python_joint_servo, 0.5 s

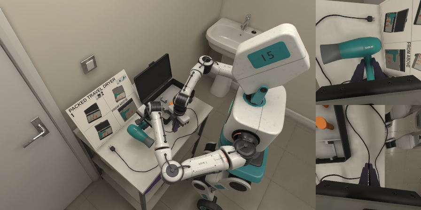R joints 93 -2 -92 88 91 -84 27, 390 107 70, 3 7 -100, -89 45 0, 3. L joints 84 44 -77 100 75 -84 -49, 559 192 112, 34 -9 -94, 91 -22 35, 28. Torso joints 317. Base. Camera 220 748 1106, 26 -57 -78, -90 -43 2
right.servo_j([1.629, -0.037, -1.612, 1.530, 1.597, -1.463, 0.468])
right.gripper.move(0.003)
left.servo_j([1.474, 0.775, -1.335, 1.738, 1.305, -1.470, -0.864])
left.gripper.move(0.028)
torso.move(0.317)
base.move(0.000, 0.000, 0.000)

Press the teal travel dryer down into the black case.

right.servo_j([1.720, 0.078, -1.518, 1.635, 1.686, -1.563, 0.514])
right.gripper.move(0.000)
left.servo_j([1.579, 0.656, -1.330, 1.677, 1.358, -1.553, -0.808])
left.gripper.move(0.000)
torso.move(0.313)
